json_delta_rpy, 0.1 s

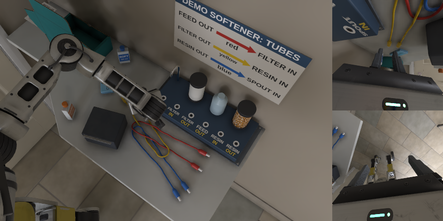R 371 -159 269, 0 0 -100, 0 -100 0, 110. L 405 451 69, -22 64 -74, -96 -27 5, 27. Base. Camera 427 -75 1005, 7 44 -90, 99 -16 0

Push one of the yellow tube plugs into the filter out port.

{"left": {"position": {"x": -0.3, "y": 1.6, "z": -4.2}, "rotation": {"roll": -0.1, "pitch": -0.7, "yaw": 0.5}}}
